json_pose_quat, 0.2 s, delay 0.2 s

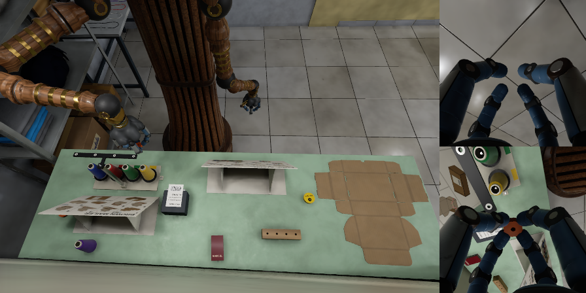R 510 -103 1077, 0 0 -100, -46 89 0, 22, tips 0 -20 177, 21 0 177, 1 21 177, -20 1 176. L -178 442 425, 0 0 -100, 0 -100 0, 29, tips 0 24 178, 25 0 179, 0 -25 179, -25 0 179. Base. Camera 973 334 1975, -46 -7 -89, -6 100 -5
{"right": {"position": [0.510, -0.103, 1.077], "rotation": [0.001, -0.234, 0.972, 0.000], "gripper": 0.022, "thumb": [0.000, -0.020, 0.177], "index": [0.021, 0.000, 0.177], "middle": [0.001, 0.021, 0.177], "ring": [-0.020, 0.001, 0.176]}, "left": {"position": [-0.178, 0.442, 0.425], "rotation": [0.000, 1.000, 0.000, -0.001], "gripper": 0.029, "thumb": [0.000, 0.024, 0.178], "index": [0.025, 0.000, 0.179], "middle": [0.000, -0.025, 0.179], "ring": [-0.025, 0.000, 0.179]}, "base": [0.000, 0.000, 0.000]}

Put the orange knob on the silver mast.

{"right": {"position": [0.533, -0.139, 1.095], "rotation": [0.000, -0.376, 0.927, 0.002], "gripper": 0.007, "thumb": [-0.001, 0.000, 0.164], "index": [-0.011, -0.002, 0.155], "middle": [0.003, -0.011, 0.156], "ring": [0.010, 0.003, 0.156]}, "left": {"rotation": [0.001, 1.000, 0.000, -0.001], "gripper": 0.030, "thumb": [0.000, 0.025, 0.178]}}
